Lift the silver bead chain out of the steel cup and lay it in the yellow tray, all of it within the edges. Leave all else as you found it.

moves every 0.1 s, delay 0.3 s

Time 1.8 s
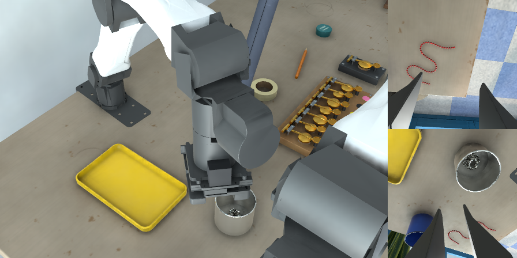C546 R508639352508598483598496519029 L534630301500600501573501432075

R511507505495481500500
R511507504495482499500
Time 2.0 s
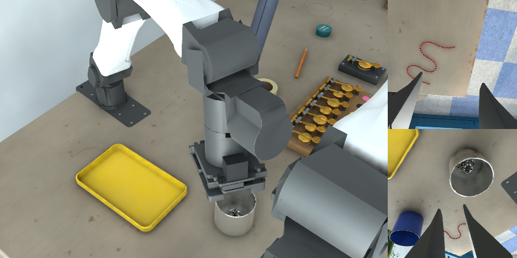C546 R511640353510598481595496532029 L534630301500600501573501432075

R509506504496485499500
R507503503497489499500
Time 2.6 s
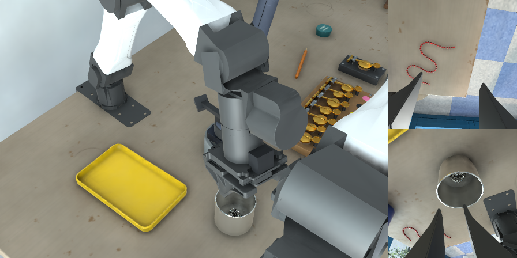C546 R517645355517596478580500560029 L534630301500600501573501432075

R503504502499499499500
R504510503499499498500
R505519503
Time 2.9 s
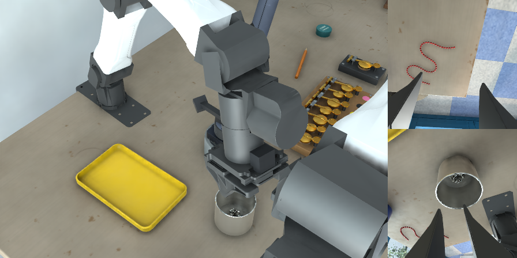C546 R517645355517596478579500561029 L534630301500600501573501432075

R506525503499500497500
R505526502
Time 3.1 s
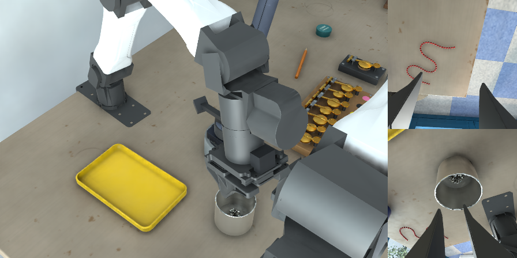C546 R517646355518596477579500561029 L534630301500600501573501432075

R503525502
R502521501
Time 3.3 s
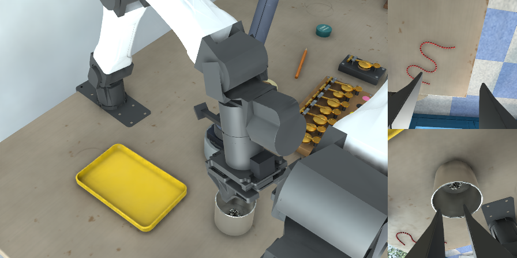C546 R518652356519595477579499562029 L534630301500600501573501432075

R502520502
R501519502
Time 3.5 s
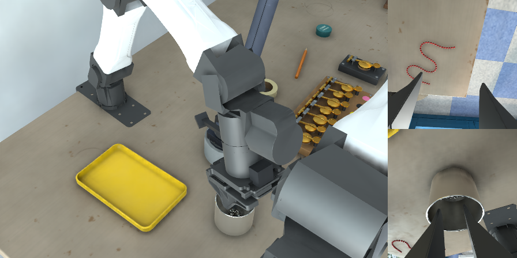C546 R519656356520595477579498562029 L534630301500600501573501432075

R500517503
R500514503
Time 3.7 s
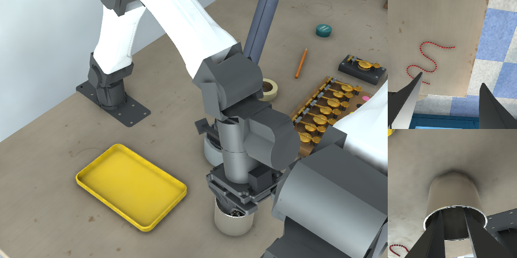C546 R519659356521595476579499562029 L534630301500600501573501432075

R499512503
R499512504502500500496
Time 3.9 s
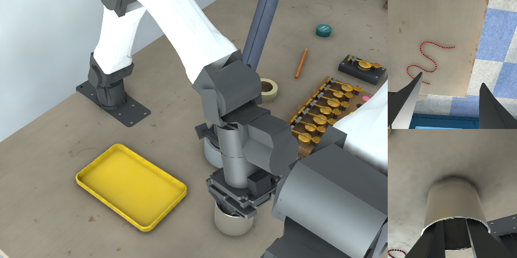C546 R519662356521595476579499562029 L534630301500600501573501432075

hold
R500511504502499501496
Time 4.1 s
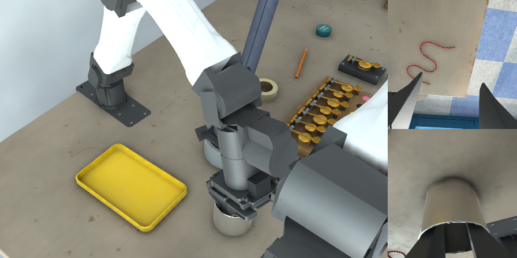C546 R519663356521595475579498562029 L534630301500600501573501432075

hold
R499508503501500501496
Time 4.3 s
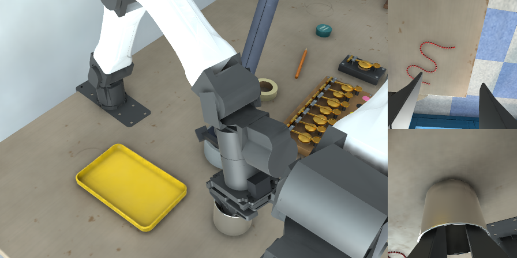C546 R519663356522594475579498561024 L534630301500600501573501432075

hold
R499506502501500500496
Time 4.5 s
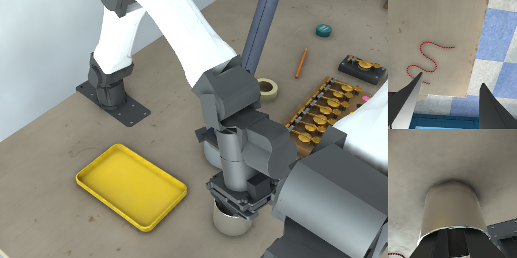C546 R519664356521595476579498562020 L534630301500600501573501432075

R499506503
R500506504502500501497
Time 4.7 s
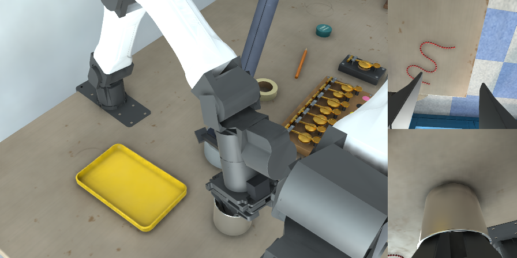C546 R519665356521594475579499562016 L534630301500600501573501432075

R499506503502500501500
R499505503502500501497
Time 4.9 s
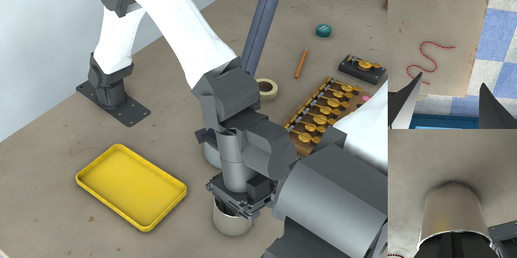C546 R519664356522594475579498562013 L534630301500600501573501432075

hold
hold
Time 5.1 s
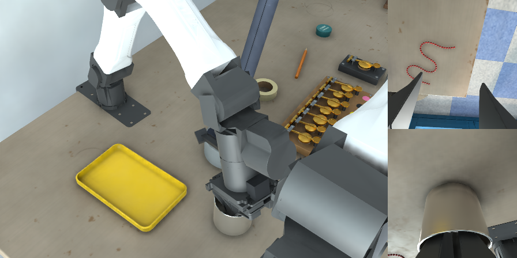C546 R519665356521594475579498562009 L534630301500600501573501432075

hold
R500501503
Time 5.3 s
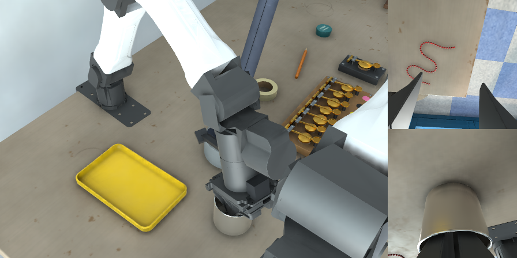C546 R519665356521594475579498562007 L534630301500600501573501432075

R500494503
R500483502
R501473501
R502463501
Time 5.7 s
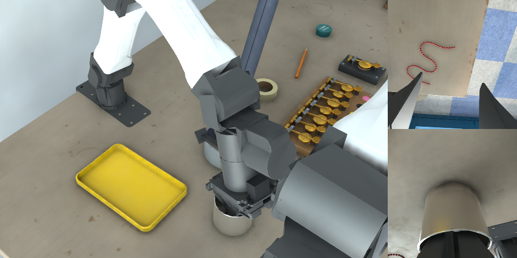C546 R519664356521594475579499562007 L534630301500600501573501432075

R502456501499500499500
R502449500497499498500
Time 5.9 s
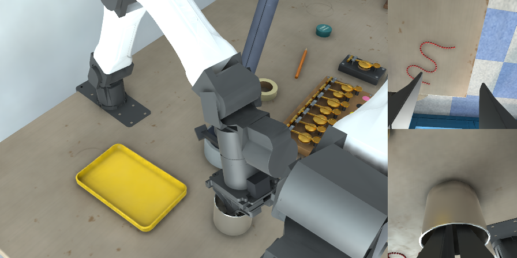C546 R519661357520595477579498562007 L534630301500600501573501432075

R502445500496499497500
R501443501495499497500
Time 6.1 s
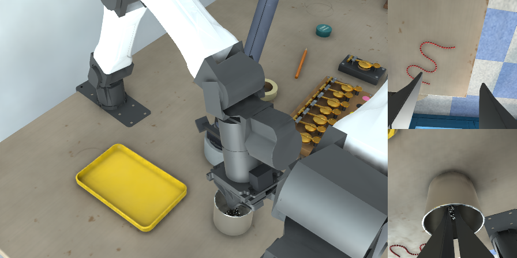C546 R519654357520595477579499562007 L534630301500600501573501432075

R501443502494498496500
R500443502491498494500
